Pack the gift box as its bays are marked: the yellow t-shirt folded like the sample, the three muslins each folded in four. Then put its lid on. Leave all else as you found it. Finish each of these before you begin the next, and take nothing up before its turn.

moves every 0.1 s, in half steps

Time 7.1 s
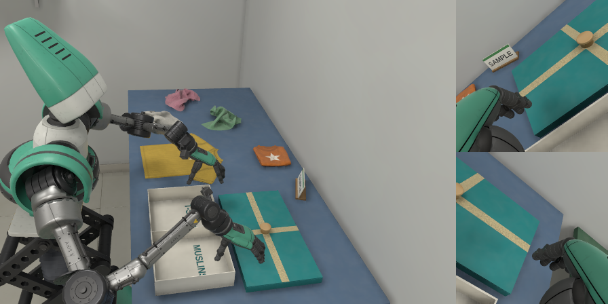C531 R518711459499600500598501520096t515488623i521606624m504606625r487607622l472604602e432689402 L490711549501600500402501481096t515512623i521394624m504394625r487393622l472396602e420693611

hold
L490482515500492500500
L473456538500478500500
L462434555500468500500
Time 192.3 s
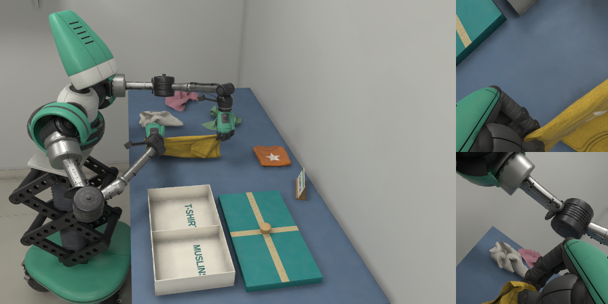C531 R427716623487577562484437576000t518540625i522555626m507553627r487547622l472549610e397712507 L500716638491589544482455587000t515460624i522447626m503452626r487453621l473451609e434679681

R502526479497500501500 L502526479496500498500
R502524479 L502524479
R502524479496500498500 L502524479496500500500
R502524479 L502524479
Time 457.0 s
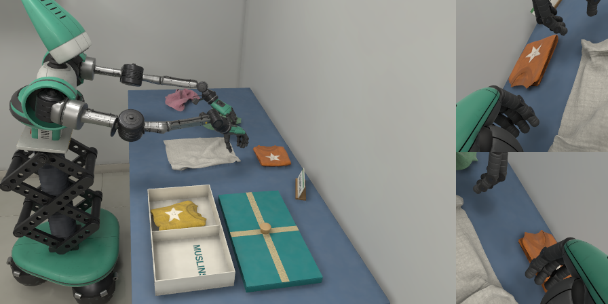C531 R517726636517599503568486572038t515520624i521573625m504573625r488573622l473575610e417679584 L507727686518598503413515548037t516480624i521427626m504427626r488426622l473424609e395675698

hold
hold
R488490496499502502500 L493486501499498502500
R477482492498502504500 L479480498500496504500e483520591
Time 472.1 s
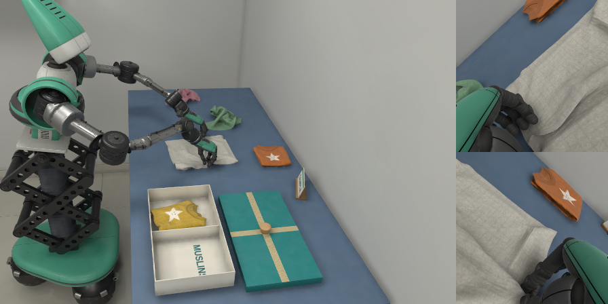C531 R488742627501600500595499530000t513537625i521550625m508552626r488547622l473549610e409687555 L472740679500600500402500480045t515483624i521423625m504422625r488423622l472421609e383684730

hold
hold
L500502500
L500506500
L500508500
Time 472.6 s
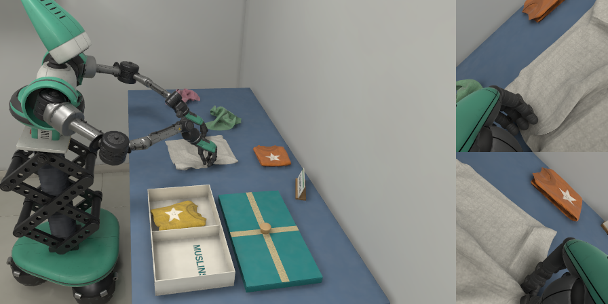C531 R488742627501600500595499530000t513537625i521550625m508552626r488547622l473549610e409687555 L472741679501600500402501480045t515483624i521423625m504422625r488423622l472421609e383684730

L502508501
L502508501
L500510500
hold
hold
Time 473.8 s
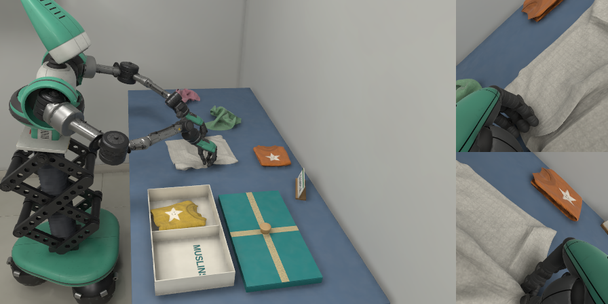C531 R487742627501600500595499530000t513537625i521550625m508552626r488547622l473549610e409687555 L472741679501600500402501480039t515481624i521427625m504427625r488428622l472425609e383685729

Lt500496500i500504500m500504500r500505500
Lt500496500i500504500m500504500r500505500l500505500
L502508501t501495500i500504500m500504500r500505500l500505500
Li500504500m500504500r500505500l501505500
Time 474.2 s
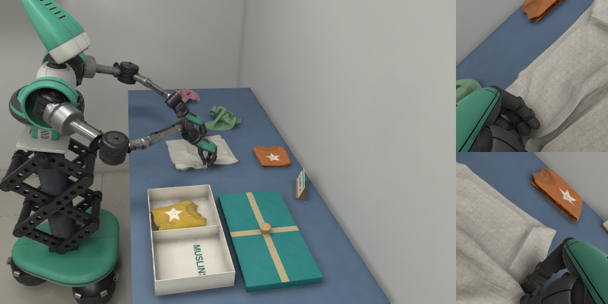C531 R487742627501600500595499530000t513537625i521550625m508552626r488547622l473549610e409687555 L472741679500600500402500480033t514479624i521431625m504431625r488433622l472430609e383684729

Lt501495500i500504500m500504500r500505500l501506500
Lt500495500i500504500m500504500r500505500l500506500
L499510502t500495500i500504500m500504500r500505500l500505500
Lt500495500i500504500m500504500r500505500l500505500
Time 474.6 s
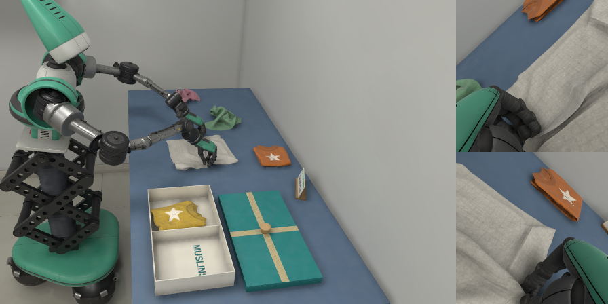C531 R487742627501600500595499530000t513537625i521550625m508552626r488547622l473549610e409687555 L472741678500600500402500480024t515475624i521437625m504436625r488440622l472438609e383684729

Lt500494500i500504500m500504500r500505500l500506500
L502508501t500494500i500504500m500504500r500505500l500506500
Lt500494500i500504500m500504500r500506500l500506500
L502510501t501494500i500504500m500504500r500506500l500506500
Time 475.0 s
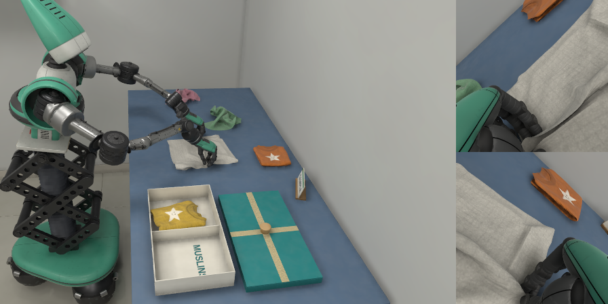C531 R487742627501600500595499530000t513537625i521550625m508552626r488547622l473549610e409687555 L472741678500600500402500480013t514470625i521441625m504441625r488447622l472445610e383684729

Lt501494500i500505500m500504500r500506500l500506500
Lt501494500i500505500m500504500r500505500
Lt501493500i500505500m500504500
Lt500493500i500505500m500504500
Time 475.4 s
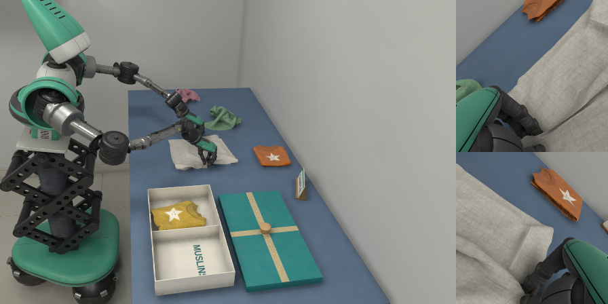C531 R487742627501600500595499530000t513537625i521550625m508552626r488547622l473549610e409687555 L472741678501600500402501480003t515464625i521447626m504446625r488452622l472450610e383685729

L501508503t500493499i500505499m500505500
Lt500493499i500506498m500505500
L501510503t501497499m500505500
Lt501489497m500502499
Lt503473489i498513495m501506496
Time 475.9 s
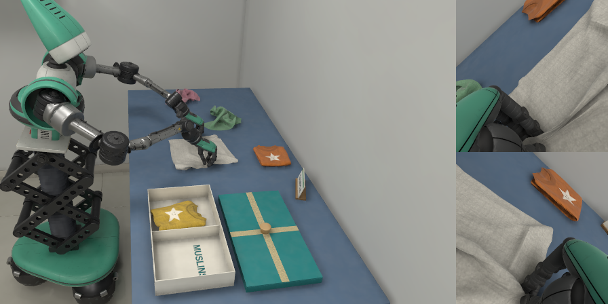C531 R487742627501600500595499530000t513537625i521550625m508552626r488547622l473549610e409687555 L472741679501600500402501480000t515464625i522449626m504449626r488453622l472450610e383684729

Lt505459479i497521490m501510494
Lt506456475i497524488m501512493
hold
hold
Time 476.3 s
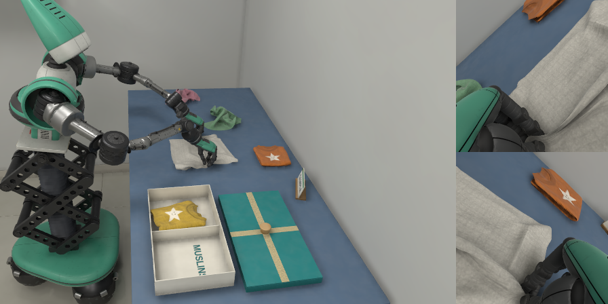C531 R487742627501600500595499530000t513537625i521550625m508552626r488547622l473549610e409687555 L472741679501600500402501480000t515461625i522448626m502451624r488453622l472450610e383685729

Lt506457475i497525488
Lt506457475
Lm503510495
Lt506456475i497526487
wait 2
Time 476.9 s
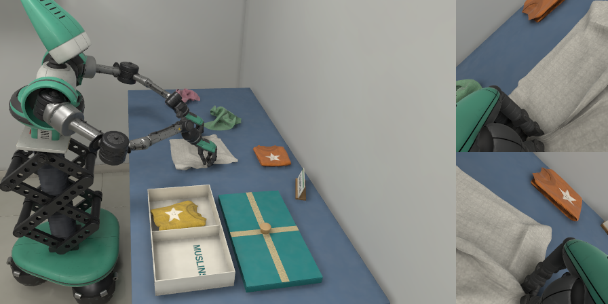C531 R487742627501600500595499530000t513537625i521550625m508552626r488547622l473549610e409687555 L472741679501600500402501480000t515461625i521448626m502452625r488453622l472450610e383685729

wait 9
R505492498499498502500 L505494503
R509476500 L512480507
R512460502 L517464507499498502500m503511495
R510456503 L515458506
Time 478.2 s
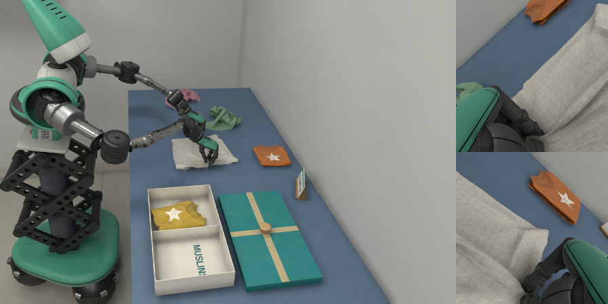C531 R489738627500600500595500531000t513537625i521549625m508553626r488547622l473549610e409685555 L474737679500600500402500480000t515460625i521448626m502452625r488453622l472450610e384683729

R510456503 L513456505m503511494
R511458501499498502500 L513458505
R511458501 L515460506502498501500
R512456504 L517458507t506456475
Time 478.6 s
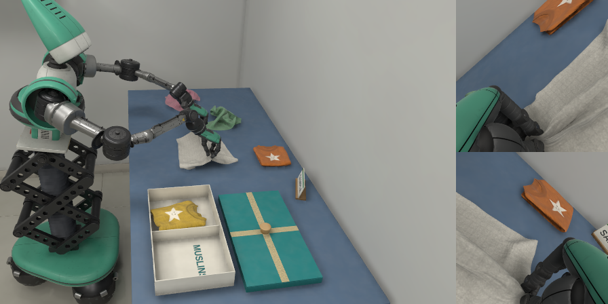C531 R491729627499600499595501532000t513537625i521549625m508553626r488547622l473549610e411682556 L477729681500600500402500479000t515460625i521448626m502452625r488453622l472450610e385680728

R513456505501500498500 L519458508501500498500
R518456505503502495500 L521456511500502496500
R521454507501504494500 L526454511501502494500e506476497
R523454508501504494500 L526454511502502492500e507474495
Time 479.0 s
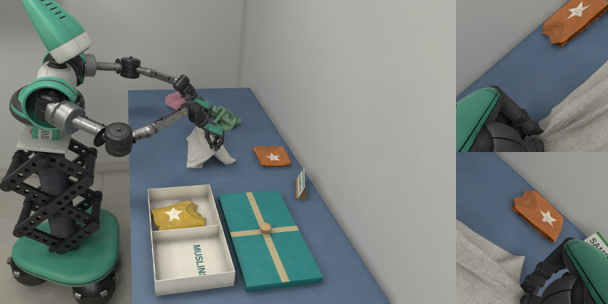C531 R494722628501600501595499531000t513537625i521549625m508553626r488547622l473549610e412679558 L481721682501600500402501479000t515459625i522447626m502452625r488453622l472450610e386676727

R523454508501502494500 L526456511502502492500
R521456507502502492500 L526456511501502494500
R521456507502504492500 L526456511501502494500
R521454507502504492500 L526454511501502494500
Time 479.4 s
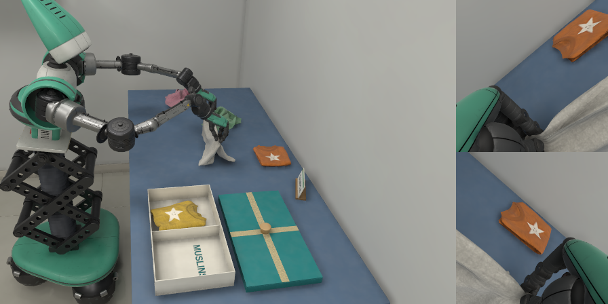C531 R499713630506600501595494529000t513537625i521549625m508553626r488547622l473549610e414676562 L486712684506600501402506480000t515459625i522447626m502452625r488453622l472450610e388672725

R521454507501504494500e509476514 L526454511502504492500
R521454507501504494500 L526454511502504492500
R521454507501504494500 L526456511503502495500
R520456506501502494500 L526456511503502495500
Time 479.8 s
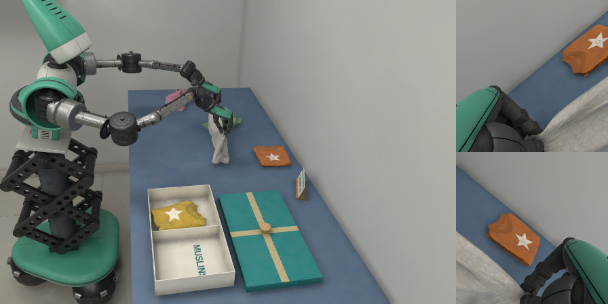C531 R504702632511599502596489526000t513537625i521549625m508553626r488547622l473549610e416672565 L493702687511599502402511483000t515459625i522447626m502452625r488453622l472450610e389668723

R512472502502502496500 L514472508
L504490505
R501498498
hold
